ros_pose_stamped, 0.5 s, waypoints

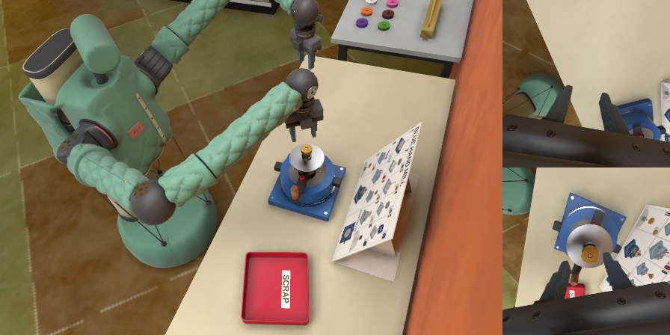R 817 9 284, 0 0 -100, 82 58 0, 52. L 706 348 270, 0 0 -100, 87 -50 0, 44. Base. Camera 1124 -789 1288, -33 50 -80, 91 40 -12
right_pose: {position: {x: 0.8165, y: 0.0094, z: 0.2843}, orientation: {x: -0.459, y: -0.888, z: -0.001, w: 0.000}}
right_gripper: {position: 0.0524}
left_pose: {position: {x: 0.7061, y: 0.3483, z: 0.2703}, orientation: {x: -0.865, y: -0.501, z: 0.000, w: 0.002}}
left_gripper: {position: 0.0444}
base: {forward: 0.0000, left: 0.0000, turn_left: 0.000}

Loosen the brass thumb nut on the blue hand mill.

right_pose: {position: {x: 0.8263, y: 0.0031, z: 0.2264}, orientation: {x: -0.459, y: -0.889, z: -0.001, w: 0.001}}
left_pose: {position: {x: 0.7062, y: 0.3487, z: 0.2702}, orientation: {x: -0.865, y: -0.501, z: 0.000, w: 0.002}}
base: {forward: -0.0001, left: 0.0001, turn_left: 0.000}
